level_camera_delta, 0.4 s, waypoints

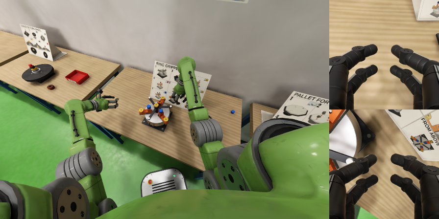R 101 561 453, -1 100 1, 90 0 45, 20, tips 19 -18 147, 18 18 146, -18 18 147, -18 -18 146. L -349 601 477, 33 64 69, 90 0 -43, 19, tips 18 18 147, 18 -18 147, -18 -18 147, -18 18 146. Base. Camera 743, 0 83 56, 100 0 0

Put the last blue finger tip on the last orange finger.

R642536479499500499499i500499501m500500500r500500500 L500500500500500500501i500500500m500500500r500500500 B500500500
